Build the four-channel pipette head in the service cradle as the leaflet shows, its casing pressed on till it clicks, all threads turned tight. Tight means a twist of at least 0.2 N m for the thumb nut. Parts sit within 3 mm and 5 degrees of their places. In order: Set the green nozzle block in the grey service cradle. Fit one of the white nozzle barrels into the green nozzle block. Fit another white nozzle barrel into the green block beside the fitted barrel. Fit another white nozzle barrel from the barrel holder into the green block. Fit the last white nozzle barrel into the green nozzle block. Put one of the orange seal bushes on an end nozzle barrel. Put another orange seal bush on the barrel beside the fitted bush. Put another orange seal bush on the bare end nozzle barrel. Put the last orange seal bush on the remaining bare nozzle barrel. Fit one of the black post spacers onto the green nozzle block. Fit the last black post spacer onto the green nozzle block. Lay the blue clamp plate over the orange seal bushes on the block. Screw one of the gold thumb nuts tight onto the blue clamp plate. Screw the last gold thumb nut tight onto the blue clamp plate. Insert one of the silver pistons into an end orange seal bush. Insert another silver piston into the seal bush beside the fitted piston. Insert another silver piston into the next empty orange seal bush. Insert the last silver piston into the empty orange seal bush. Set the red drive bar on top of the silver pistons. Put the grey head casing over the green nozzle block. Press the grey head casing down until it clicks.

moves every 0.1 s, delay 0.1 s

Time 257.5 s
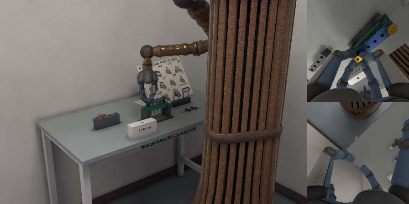C520 R623686820501600500439500579032t500475663i646500657m500526663r354500657e634647721 L489691771499600500592501540019t500519678i519500678m500481678r481500678e593611762

L500500499500554499500e492540451
L500500499501555499500
L500500499501555500500
L500500499500554500500
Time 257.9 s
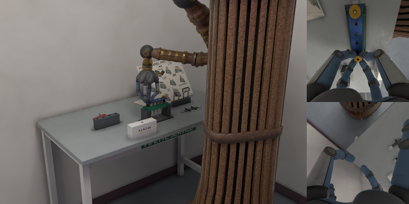C520 R623686820501600500439500579032t500475663i646500657m500526663r354500657e634647721 L489691771499600500591501460019t500519678i519500678m500481678r481500678e589627741

L499500499500554500500e477530454
L499500499500554499500
L499500499500555499500
L500500499500555500500e475518464
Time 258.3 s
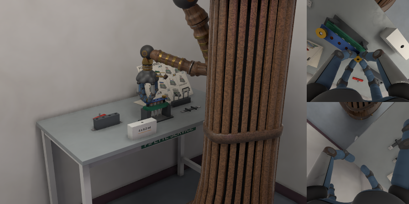C520 R623686820501600500439500579032t500475663i646500657m500526663r354500657e635647722 L489691771499600500532500405019t500520678i519500678m500481678r481500678e579638722

L500500498500554500500
L499500498500554500500
L499500499500554499500e477509476
L499500499500554500500
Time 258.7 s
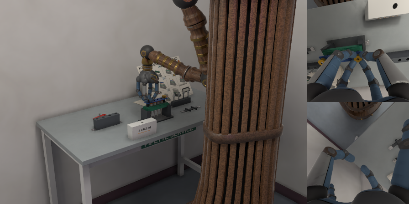C520 R623686820501600500439500579032t500475663i646500657m500526663r354500657e635647722 L489691771500600500452500412019t500520678i519500678m500481678r481500678e570643709

L499500499500552500500t500491495m499513493
L499500499500549500500
L499500499500547500500
L500500498500547500500
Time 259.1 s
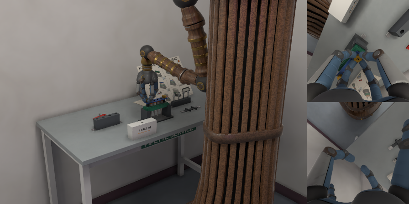C520 R623686820501600500439500579032t500475663i646500657m500526663r354500657e635647722 L489691771500600500405500470019t500519678i519500678m500481678r481500678e565645704

L500500498500538500500
L500500499500519501500
hold
hold
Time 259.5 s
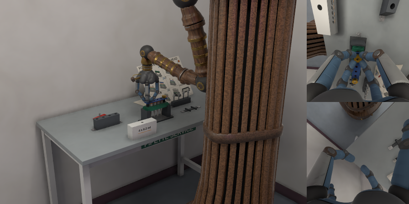C520 R623686820501600500439500579032t500475663i646500657m500526663r354500657e635647722 L489691771499600500400499505019t500519678i519500678m500481678r481500678e565645704

L499500499500497500500t500493497i488500494m500511495r511500495e504499506
L499500499500494500500t500497499i495500498m500504498r504500498e508498511
L500500499500485500500t500501500i501500500m500499500r500501500e515495518
L500500499501474500500t500502500i501500500r499501500e523491526
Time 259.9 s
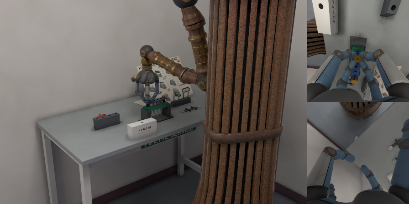C520 R623686820501600500439500579032t500475663i646500657m500526663r354500657e635647722 L489691771500600500400500495021t500520679i520500679m501480679r480499679e569644709

L500500499501460500500t500502500i501500500m499499500r498501500
L500499499500450500500t500502499i502500499m499498499r498500499
L500499499500446501500t500503499i503499499m499498499r497500499
L500499499500446501500t500502500m499498499
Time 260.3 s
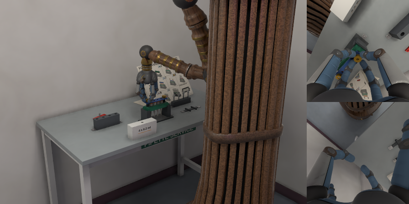C520 R623686820501600500439500579032t500475663i646500657m500526663r354500657e635647722 L489691771500600500426500432026t500523678i523500678m500477678r478500678e579638723

L501499499500446500500
L501500499500446500500t500501501r499500501
L501500499500446500500m500499501r499500501
L500499499500446501500i501500501r499500501
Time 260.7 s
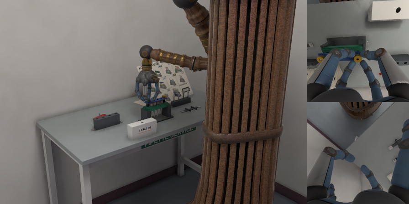C520 R623686820501600500439500579032t500475663i646500657m500526663r354500657e635647722 L489691771500600501500501400029t500525679i525500678m500476678r476500678e589626743

L500499499499445501500t500501500
L501500499499446500500e506466544
L500500499500451500500e503473533
L500499499500456500500
